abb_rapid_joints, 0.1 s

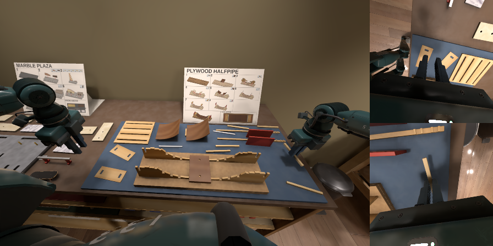R joints 88 45 -106 71 -85 74 6, 551 -331 919, 0 0 -100, 33 -94 0, 7. L joints 61 101 -65 122 93 -84 -57, 303 444 1013, 0 0 -100, 98 19 0, 18. Torso joints 448. Base. Head 15 41. Camera 111 21 1383, 73 19 -66, 25 -97 0
T_ROB_R: MoveAbsJ [88.3,45.3,-105.6,70.9,-85.5,73.5,5.9], vmax, fine, tool0;
T_ROB_R: g_MoveTo 6.7;
T_ROB_L: MoveAbsJ [60.5,101.0,-64.6,121.6,93.0,-84.2,-57.3], vmax, fine, tool0;
T_ROB_L: g_MoveTo 18.0;
Set_torso [447.7];
Set_base [0.0,0.0,0.0];
Set_head [14.6,41.5];

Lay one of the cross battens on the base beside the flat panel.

T_ROB_R: MoveAbsJ [92.2,44.8,-105.9,81.3,-86.1,75.9,17.5], vmax, fine, tool0;
T_ROB_R: g_MoveTo 0.0;
T_ROB_L: MoveAbsJ [61.5,100.9,-65.4,121.6,92.9,-84.4,-57.3], vmax, fine, tool0;
Set_base [-0.2,0.0,0.0];
